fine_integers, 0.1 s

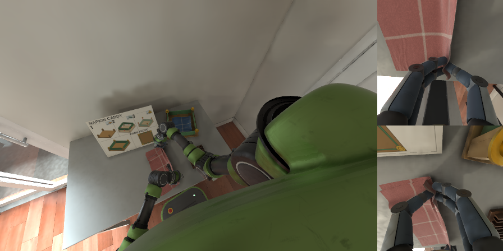R 529 -61 837, 0 -2 -100, -12 -99 2, 0, tips 0 -19 143, 12 -6 144, -12 -6 144. L 261 -29 837, 0 2 -100, -12 -99 -2, 0, tips 0 17 143, 12 5 144, -12 5 144. Base. Camera 94 -35 1726, 47 -27 -84, -50 -87 0
52890,-6121,83671,31179,-1934,-2,0,0,-1870,14259,1152,-600,14370,-1151,-601,14354,26134,-2878,83661,-31110,1878,-20,0,0,1750,14325,1151,511,14416,-1151,550,14390,0,0,0

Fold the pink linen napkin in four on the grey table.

52855,-6757,83100,31150,-1944,10,0,0,-1046,13962,1152,-1127,14075,-1152,-1134,14067,25960,-3554,83019,-31176,1877,-25,0,0,782,13984,1152,1148,14029,-1152,1151,14049,-16,19,1
